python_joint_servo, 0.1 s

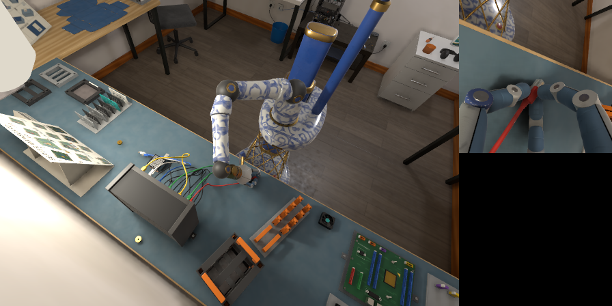R joints 53 76 62 90 -30 80 -60, 430 1 18, -49 52 -70, 36 85 37, 11, tips 0 -16 145, 10 6 144, -10 7 145. Torso joints 514. Base. Camera 910 26 953, -49 -18 -85, -44 89 7
arm.servo_j([0.924, 1.334, 1.080, 1.578, -0.524, 1.396, -1.049])
arm.gripper.move(0.011)
arm.move_thumb(0.000, -0.016, 0.145)
arm.move_index(0.010, 0.006, 0.144)
arm.move_middle(-0.010, 0.007, 0.145)
torso.move(0.514)
base.move(0.000, 0.000, 0.000)

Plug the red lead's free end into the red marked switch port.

arm.servo_j([0.922, 1.335, 1.080, 1.576, -0.523, 1.393, -1.048])
arm.gripper.move(0.013)
arm.move_thumb(0.000, -0.018, 0.145)
arm.move_index(0.012, 0.007, 0.144)
arm.move_middle(-0.012, 0.007, 0.144)
